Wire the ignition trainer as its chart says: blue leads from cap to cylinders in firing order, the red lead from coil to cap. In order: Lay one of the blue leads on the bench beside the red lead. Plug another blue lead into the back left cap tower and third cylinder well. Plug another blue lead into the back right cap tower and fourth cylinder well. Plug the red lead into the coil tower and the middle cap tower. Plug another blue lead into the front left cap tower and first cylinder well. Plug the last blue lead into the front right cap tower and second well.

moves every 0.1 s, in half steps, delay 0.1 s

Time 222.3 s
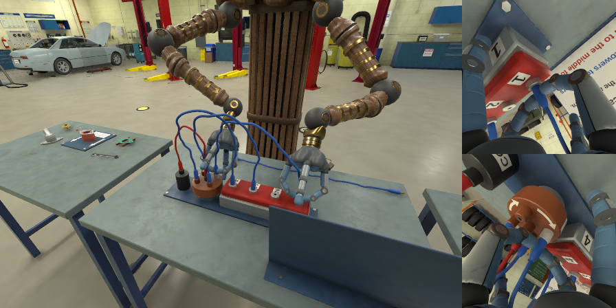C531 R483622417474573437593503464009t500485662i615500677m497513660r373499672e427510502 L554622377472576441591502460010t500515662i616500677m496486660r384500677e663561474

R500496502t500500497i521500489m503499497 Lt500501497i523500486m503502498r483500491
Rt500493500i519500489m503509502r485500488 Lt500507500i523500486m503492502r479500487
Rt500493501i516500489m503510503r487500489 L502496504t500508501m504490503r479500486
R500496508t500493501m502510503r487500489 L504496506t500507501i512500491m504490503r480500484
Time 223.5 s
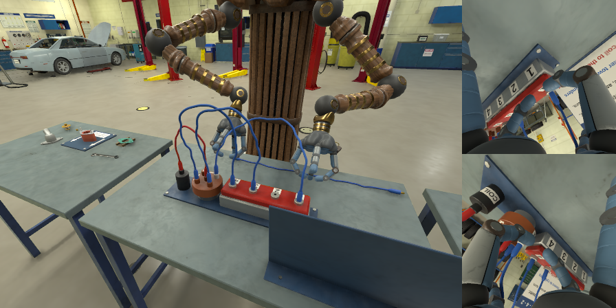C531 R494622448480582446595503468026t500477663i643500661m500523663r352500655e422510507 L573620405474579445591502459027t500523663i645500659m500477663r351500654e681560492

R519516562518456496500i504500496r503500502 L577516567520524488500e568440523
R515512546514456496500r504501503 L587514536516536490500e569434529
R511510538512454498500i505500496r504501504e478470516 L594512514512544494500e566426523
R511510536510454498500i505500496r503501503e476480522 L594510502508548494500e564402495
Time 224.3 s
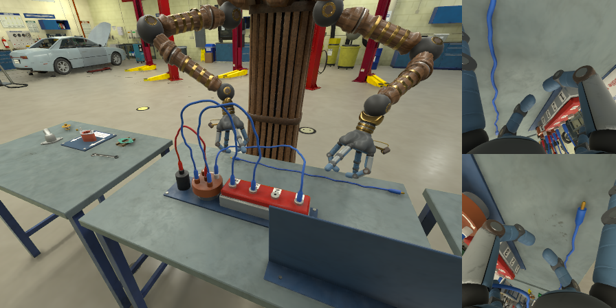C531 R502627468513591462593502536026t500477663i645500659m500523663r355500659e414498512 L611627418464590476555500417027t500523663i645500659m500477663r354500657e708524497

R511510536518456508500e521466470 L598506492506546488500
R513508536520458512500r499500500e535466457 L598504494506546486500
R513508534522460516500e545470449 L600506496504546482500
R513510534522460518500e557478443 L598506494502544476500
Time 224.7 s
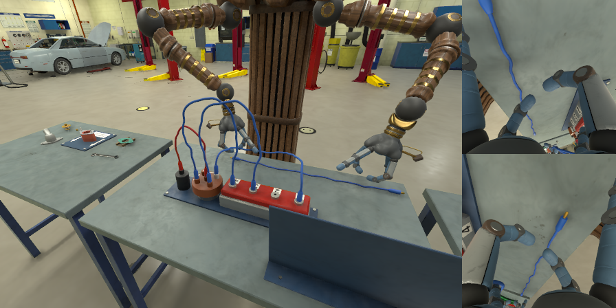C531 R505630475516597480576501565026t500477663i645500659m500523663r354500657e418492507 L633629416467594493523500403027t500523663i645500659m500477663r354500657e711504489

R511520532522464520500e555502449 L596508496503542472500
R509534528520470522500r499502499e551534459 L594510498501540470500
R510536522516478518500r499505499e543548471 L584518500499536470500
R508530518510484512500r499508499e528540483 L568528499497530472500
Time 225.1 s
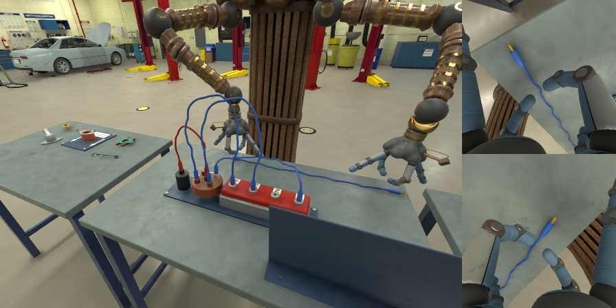C531 R507635481504600496560500580026t500477663i645500659m500523663r355492658e427493498 L655632415485599501492500400027t500523663i645500659m500477663r354500657e709496484

R506520514r499512498e518524488 L546532501496520476500
R506510514504490504500r498515498e520512486 L524526502496510484500
Rr497516496 L508516502498504492500
R508504512r495518495
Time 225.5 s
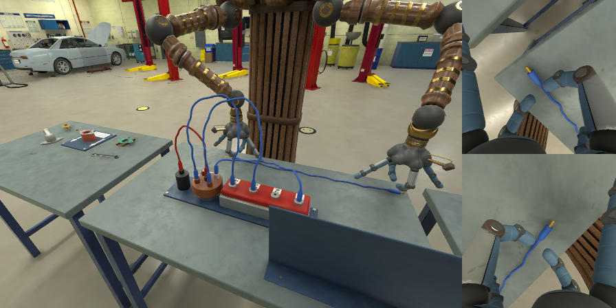C531 R506638481502600499559500581026t500477663i645500659m500523663r356491659e428499498 L664638415500600500479500402027t500523663i645500659m500477663r354500657e707495478

R508504512502488504500r495518494
Rr495519494
Rr497518494
Rr496518494
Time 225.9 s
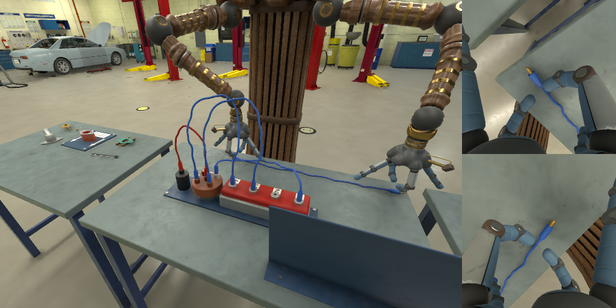C531 R506638481502600498560500580026t500477663i645500659m500523663r353496657e428499498 L664639415500600500478500402027t500523663i645500659m500477663r354500657e706496478

Rr495517493
Rr495517492
Rr494516491
Rr495515491
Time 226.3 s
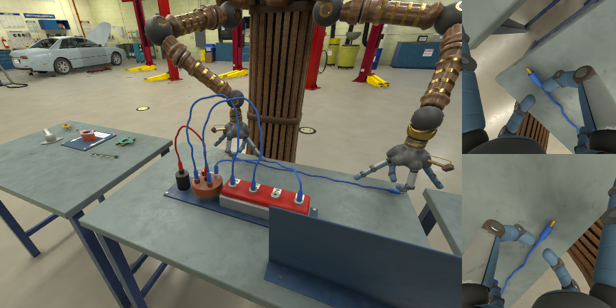C531 R506638481502600498561500579026t500477663i645500659m500523663r351500654e428499499 L664639415500600500478500402027t500523663i645500659m500477663r354500657e706496478

Rr495514492
Rr496514492
Rr497514493
Rr497513494
Rr498513494
R512502516504486506500r498512495
R516496518502494504500r498512495e512512492
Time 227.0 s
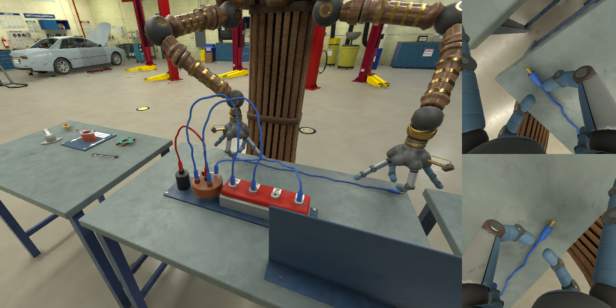C531 R506638481503600498561500579026t500477663i645500659m500523663r347501650e427499499 L664639415500600500478500402027t500523663i645500659m500477663r354500657e706496478

R524492520498502502500r498512495e494534512
R530490525496510498500r499510495e486546524
R530488521492518496500r501498500e483544528
R528486519486526492500r502489503e481542534
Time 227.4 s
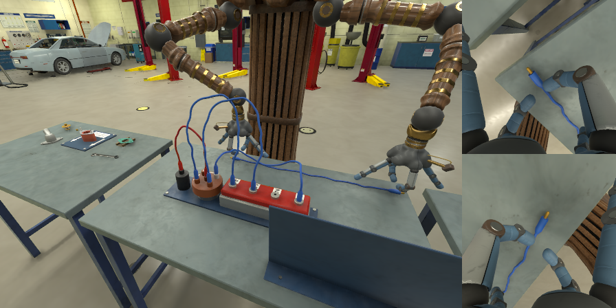C531 R511636484504600497568499573026t500477663i645500659m500523663r348513651e424507504 L664639415500600500478500402027t500523663i645500659m500477663r354500657e706496478

R530490521484528490500r502488503e479552542
R532492521484528490500r500492501
R528492519484526490500r500496500
R522492514486520492500r500499500
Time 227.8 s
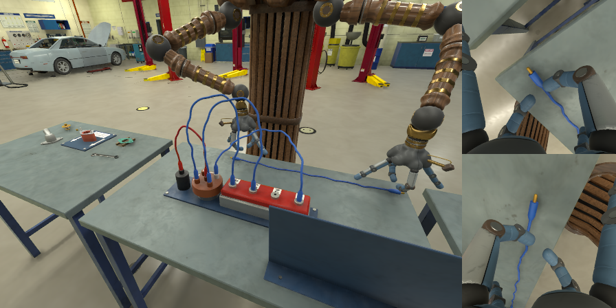C531 R518634488509598485582501557026t500477663i645500659m500523663r353501657e419518513 L664639415500600500478500402027t500523663i645500659m500477663r354500657e706496478

R514494510492512496500r501499501
hold
R500500502498502500500r501500501
hold
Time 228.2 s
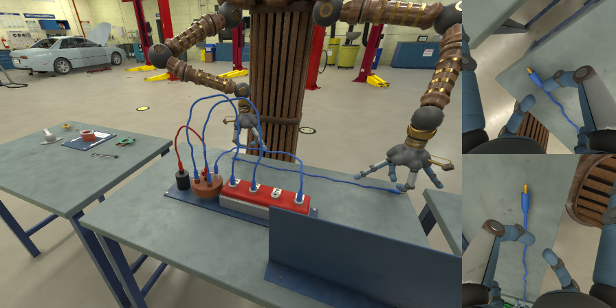C531 R521633489511597478588501548026t500477663i645500659m500523663r353500657e418525518 L664638415500600500478500402027t500523663i645500659m500477663r354500657e706496478

hold
hold
R492502500504492502500 L488496504500500502500
R486506496506484504500 L470494505500498504500
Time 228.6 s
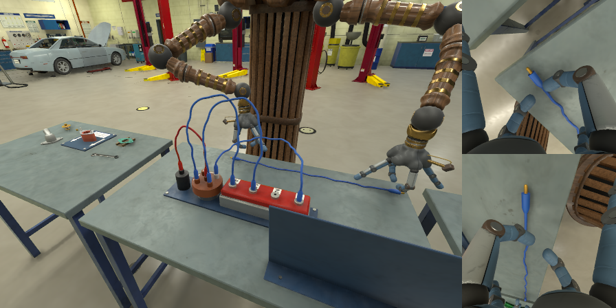C531 R521633489511597477588501547026t500477663i645500659m500523663r354500658e418526519 L664639415500600500478500402027t500523663i645500659m500477663r354500657e706496478

R478508490510478506500 L430492511502496508500
R472510485514472508500 L392488516504496514500
R468512483514468508500 L376484518504496518500e482520478
R466512485512468510500 L374484518502494518500
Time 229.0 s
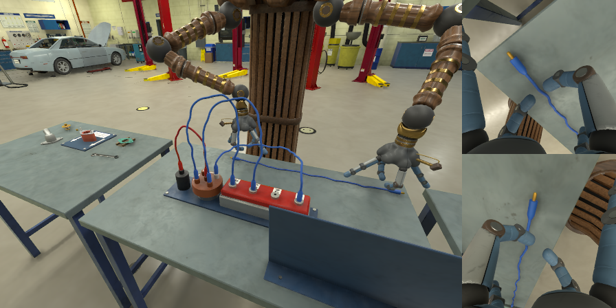C531 R517635487509599486579501561026t500477663i645500659m500523663r354500658e420516511 L649637416494600501481500402027t500523663i645500659m500477663r354500657e705498476

R468510485512468512500 L376484518502494518500
R472510485512470512500e531466461 L376484518504494518500
R476508490510476510500e516490482 L378484518504496518500
R482506496506482506500e508502494 L376486520502496516500
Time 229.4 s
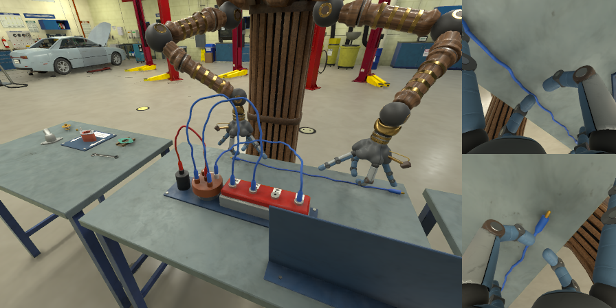C531 R510638483503600497562501579026t500477663i645500659m500523663r354500658e426505502 L622634420481598503485500401027t500523663i645500659m500477663r354500657e701503471

R490504500e504504498 L380488524502496514500
R498500502500498502500e504506498 L383490526500496512500
Re504502496 L387492528500496510500
R500498502500500500500 L389494532500496508500
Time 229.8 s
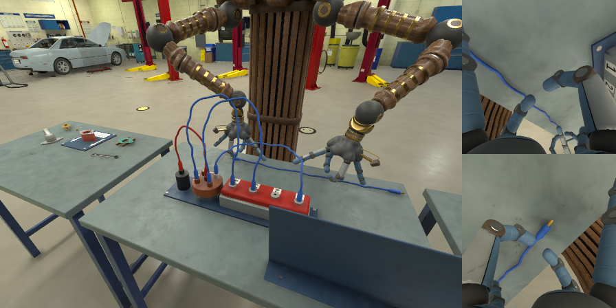C531 R507639483500600500555500584026t500477663i645500659m500523663r354500658e426506502 L595632424471596504488500401027t500523663i645500659m500477663r354500657e694510465

L391492532500498508500
L395486530500498508500
L422460519500498506500
L454432505500498504500
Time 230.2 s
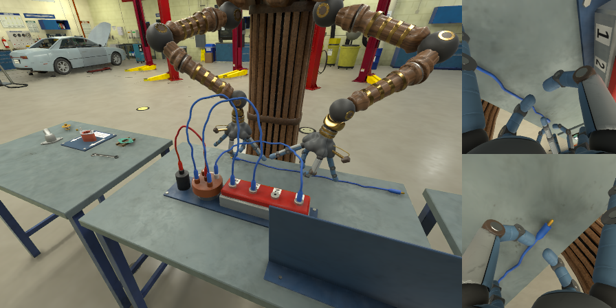C531 R507639482500600500555500584026t500477663i645500659m500523663r354500658e426506501 L571630430466594503490500400027t500523663i645500659m500477663r354500657e684519459

L480416492
L494412484
L498414474500500498500e496436476
L497416464500500496500e487434470
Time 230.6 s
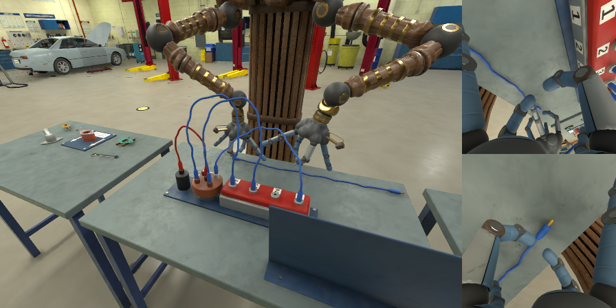C531 R507639483500600500555500584026t500477663i645500659m500523663r354500658e426506501 L565613429464593503491500400027t500523663i645500659m500477663r354500657e684512456

L491422456500502492500e477442466
L489428452500502490500e467450463
L485432444500500490500e465450463
L483438438498500490500e455456461
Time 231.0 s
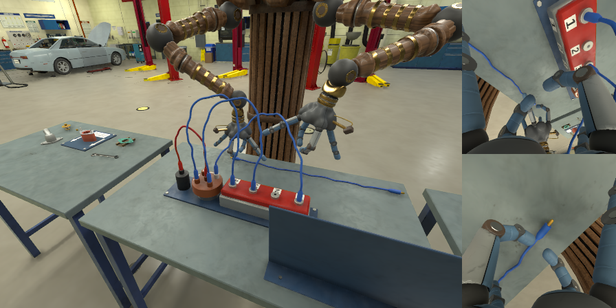C531 R507639482500600500555500584026t500477663i645500659m500523663r354500658e426506501 L564596419469595503491500400027t500523663i645500659m500477663r354500657e680498449

L479446434498500490500e445464459
L473452431498500490500e441466459
L467460427498500490500e431472457
L461470425498500490500e427482459
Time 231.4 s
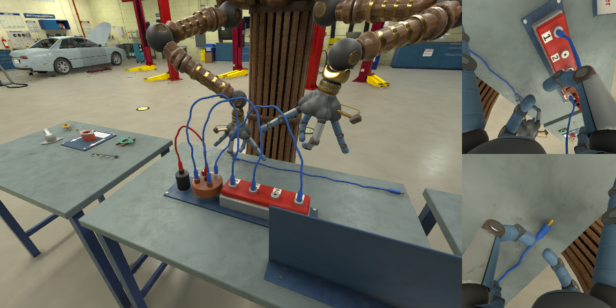C531 R507639482500600500555500584026t500477663i645500659m500523663r354500658e426506501 L560584404477597502491500400027t500523663i645500659m500477663r354500657e669488441

L461482423498500492500e425498463
L464494421498500494500e425508467
L470504419e429514471
L479514434e442524479
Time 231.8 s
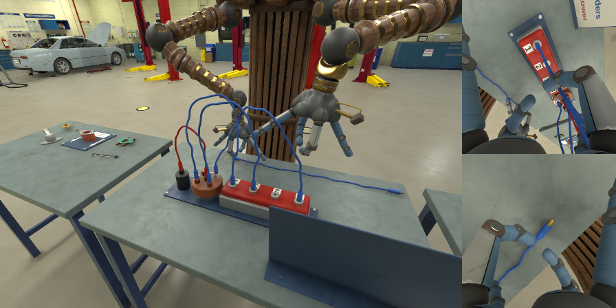C531 R507639482500600500555500584026t500477663i645500659m500523663r354500658e427505501 L551580386483598502491501400027t500523663i645500659m500477663r354500658e654486433

L512514492498500502500e502518502
L549512559498502504500e564500525
L570514595498502506500e593502540
L572510597e591508546
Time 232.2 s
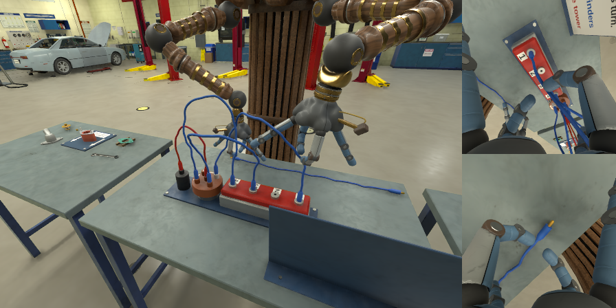C531 R507639482500600500555500584026t500477663i645500659m500523663r354500658e427506501 L553584383482598502490501400027t500523663i645500659m500477663r354500657e655488433

R500498502 L570510595500502504500e583508548
L566514593502502504500e581506552
L564514591502502504500e579504556
L560512587502502504500e571502555
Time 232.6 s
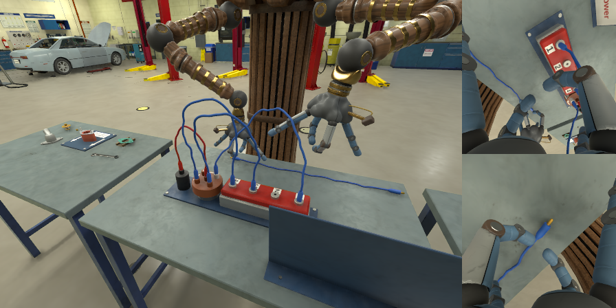C531 R508639483500600500555500584026t500477663i645500659m500523663r354500658e427506501 L569587403478598501489499401027t500523663i645500659m500477663r354500658e675489445

L543508565502502502500
L523502536502502502500
L508500516
hold
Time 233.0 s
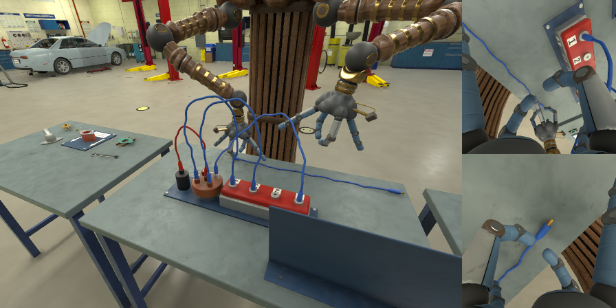C531 R508639483500600500555500583026t500477663i645500659m500523663r354500658e426506501 L579588417476597502488499401027t500523663i645500659m500477663r354500657e687489454

hold
hold
hold
hold
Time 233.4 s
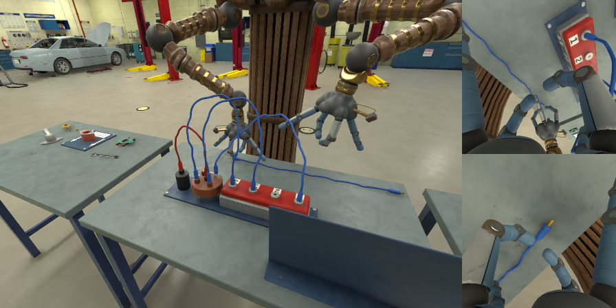C531 R507639482500600500555500583026t500477663i645500659m500523663r354500658e426506501 L579589417476597503487500401027t500523663i645500659m500477663r354500657e688489454

hold
hold
L498498502
hold
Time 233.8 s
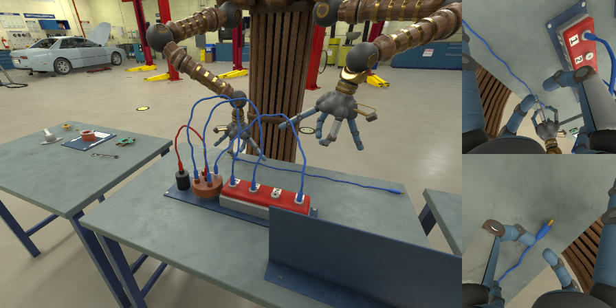C531 R508639483500600500555500584026t500477663i645500659m500523663r354500658e426506501 L579589417476597503487500401027t500523663i645500659m500477663r354500657e688489455

hold
hold
hold
hold
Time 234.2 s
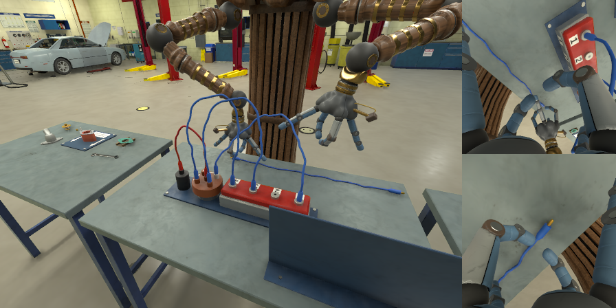C531 R507639482500600500555500584026t500477663i645500659m500523663r354500658e426506501 L579589417476597503487500401027t500523663i645500659m500477663r354500657e688489454

L500500502
L512518496500502498500
L524542490500506498500
L538566483500510498500
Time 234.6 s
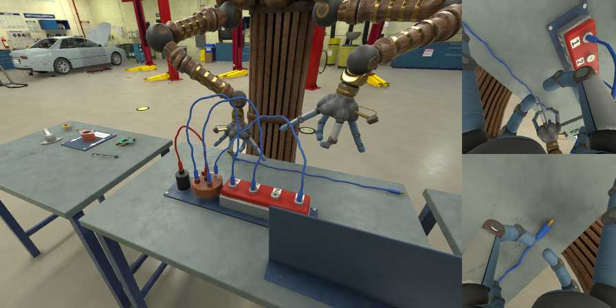C531 R507639483500600500555500584026t500477663i645500659m500523663r354500658e426506501 L581592416477597503486500401027t500523663i645500659m500477663r354500657e688490455

L544584475500512496500e494542500
L529590467500514496500e474544484
L503586460498514496500
L473570451498514498500
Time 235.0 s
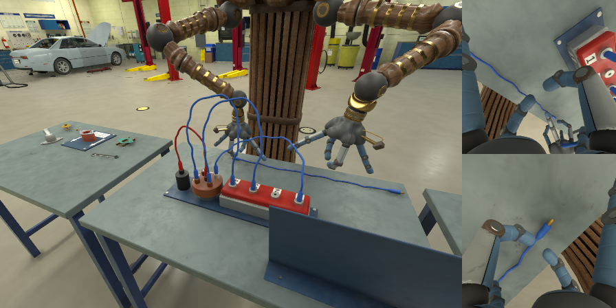C531 R508639483500600500555500584026t500477663i645500659m500523663r354500658e426506501 L588610409479598506476501403027t500523663i645500659m500477663r354500657e686498454

L453548443498514498500
L447520435498510498500e425524451
L449498431498508500500e427510453
L453486429498506500500e431506459
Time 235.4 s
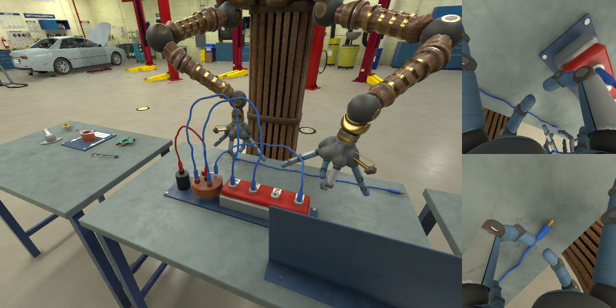C531 R507639482500600500555500584026t500477663i645500659m500523663r354500658e426506501 L579620396481598508467502406027t500523663i645500659m500477663r354500657e673507446

L455484431e431506463
L461484431498502500500e433506467
L465488433e435508471
L467490435e434510475
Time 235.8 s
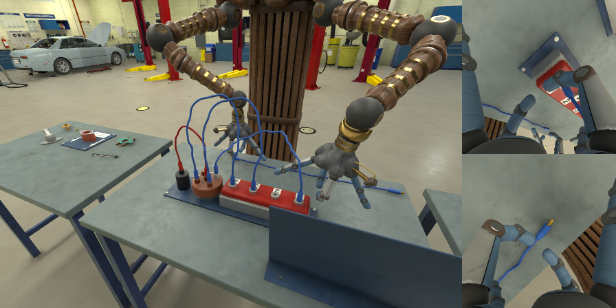C531 R508639482500600500555500584026t500477663i645500659m500523663r354500658e426506501 L570617380481598509464502407027t500523663i645500659m500477663r354500657e659508438

L471490435e432510477
L471488435e426510477
L473488435e424508479
L471490435e416508480
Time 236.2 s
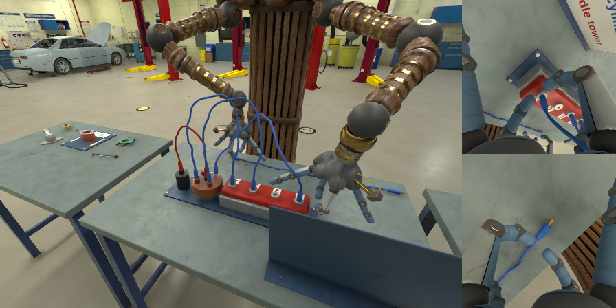C531 R507639482500600500555500584026t500477663i645500659m500523663r354500658e426506501 L563615365481598509464501407027t500523663i645500659m500477663r354500658e645510433

L473490439e412510482
L477490452e420512486
L485494466e436506493
L492496484e458504495
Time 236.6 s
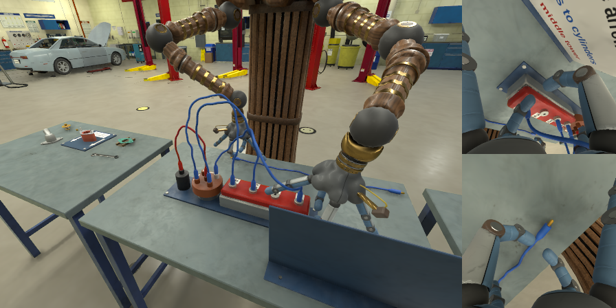C531 R507639482500600500555500584026t500477663i645500659m500523663r354500658e426506501 L558614352481598509464502407027t500523663i645500659m500477663r354500658e629511429

hold
L500496504
hold
Lr500501499
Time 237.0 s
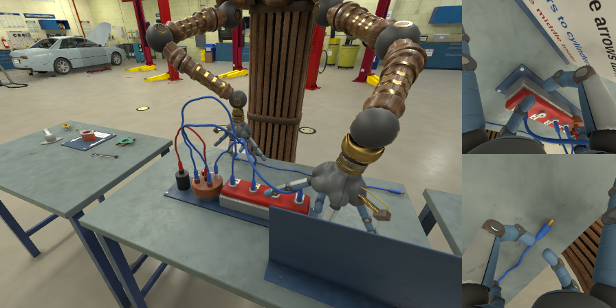C531 R508639483500600500555500584026t500477663i645500659m500523663r354500658e426506501 L558614351481598508464501407027t500523663i645500659m500477663r354500658e626511429

hold
hold
Lr499501499
Lr500501501
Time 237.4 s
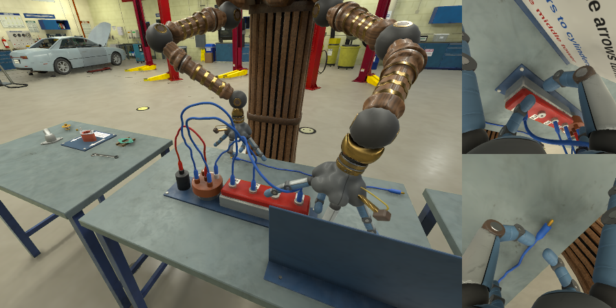C531 R507639482500600500555500583026t500477663i645500659m500523663r354500658e426506501 L558614351481598508464501407027t500523663i645500659m500477663r354500657e626511429

L502496508
L510496520r500500501
L521496538498500500500
L535494561
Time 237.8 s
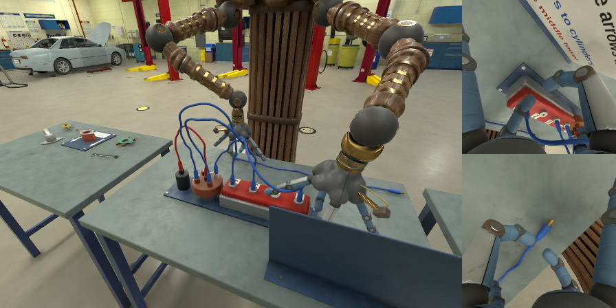C531 R507639482500600500555500584026t500477663i645500659m500523663r354500658e426506501 L559614353481598508464500407027t500523663i645500659m500477663r353501657e629511429

L545494575r501500501e584492520
L550494581e584486524
L558496579e581488528
L571498573r500499500e581494534
